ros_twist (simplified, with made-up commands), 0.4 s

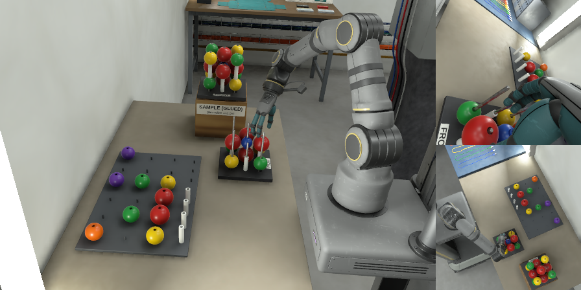R 291 -272 143, 0 0 -100, 56 83 0, 57, tips 13 4 105, 18 74 106, 3 74 106. Base. Camera 396 811 747, 3 -85 -53, -100 -6 4

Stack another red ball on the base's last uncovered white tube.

twist: {linear: {x: 0.083, y: 0.089, z: 0.087}, angular: {x: -0.06, y: 0.03, z: -0.06}}
gripper: {position: 0.061}
thumb: {thumb_x: 0.000, thumb_y: -0.004, thumb_z: 0.000}
index: {index_x: -0.001, index_y: 0.003, index_z: 0.000}
middle: {middle_x: 0.000, middle_y: 0.004, middle_z: 0.000}
cmd_vel: {linear: {x: 0.000, y: 0.000}, angular: {z: 0.000}}
